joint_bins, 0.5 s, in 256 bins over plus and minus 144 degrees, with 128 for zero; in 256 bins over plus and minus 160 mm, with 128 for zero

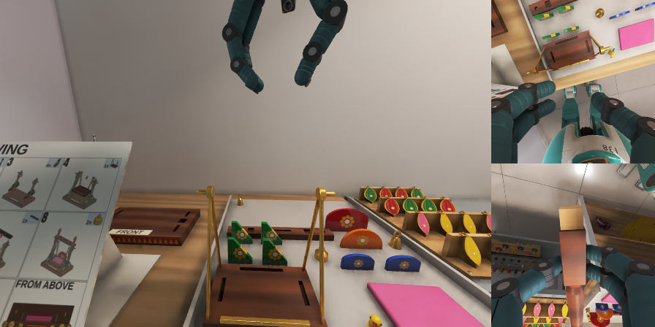R joints 4 144 -67 122 28 31 -36, 207 -521 136, 31 22 -92, -51 86 3, 18, tips 0 -17 145, 12 18 146, -12 18 146. L joints 113 47 -66 98 -68 102 -17, 402 51 348, -1 1 -100, -10 -99 -1, 38, tips 0 28 145, 12 -27 147, -12 -27 147. Torso joints 477. Base. Head 17 11. Camera 198 27 285, 94 28 -20, 29 -96 0

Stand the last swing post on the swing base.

148 120 120 139 140 119 114 6 128 128 128 128 128 128 128 128 128 134 110 126 108 126 128 98 77 128 128 128 128 128 128 128 128 128 129 128 128 128 128 128
